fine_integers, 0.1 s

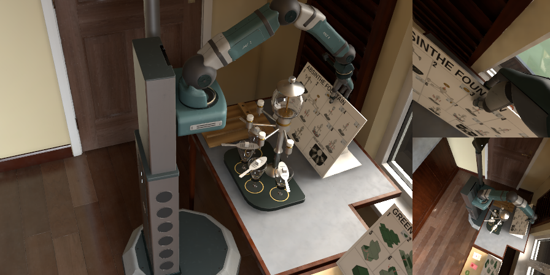R 647 48 236, -41 -4 -91, 91 7 -41, 0, tips 15 39 124, 21 51 126, 5 52 124. Base. Camera -314 -1271 1415, 23 70 -67, 96 -28 4
64667,4845,23611,-19204,-20712,4472,0,1498,3944,12421,2063,5085,12553,481,5239,12364,0,0,0

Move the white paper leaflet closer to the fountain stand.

65763,4891,23013,-19089,-20591,4650,0,1767,6518,11318,1916,3132,11580,444,4566,12012,-9,0,-3
